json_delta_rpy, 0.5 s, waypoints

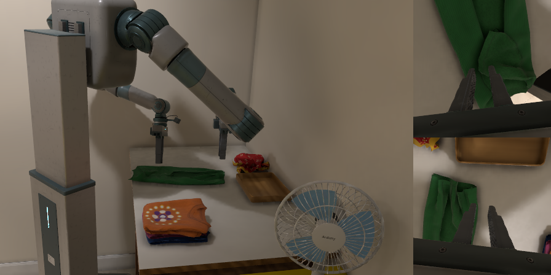R 486 -255 932, 0 0 -100, -70 -72 0, 24. L 411 56 831, -24 -22 -94, -80 -50 33, 26. Base. Camera -802 -1210 1539, 74 60 -32, 64 -76 5

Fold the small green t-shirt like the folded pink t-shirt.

{"right": {"position": {"x": 0.1, "y": -0.2, "z": -0.1}}, "left": {"position": {"x": 13.9, "y": 12.4, "z": 50.6}, "rotation": {"roll": 6.6, "pitch": -4.1, "yaw": 7.9}, "grip": 0.23}}
